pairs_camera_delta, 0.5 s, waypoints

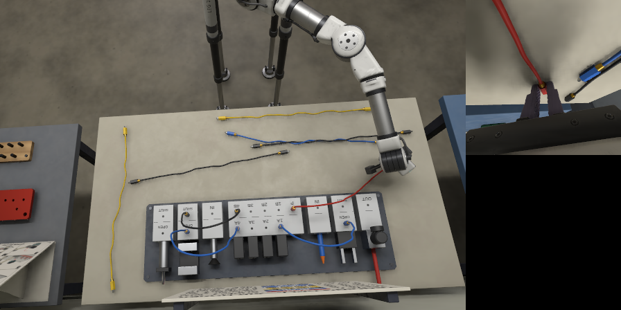R 576 4 1132, 51 -5 86, -57 -77 29, 14. Base. Camera 1110, -4 -33 -94

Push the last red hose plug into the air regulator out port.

position x=-15 y=-15 z=-76 rotation rx=-9.1 ry=-12.5 rz=-4.0 grip=-14 | base forward=+0 left=+0 turn_left=+0.0
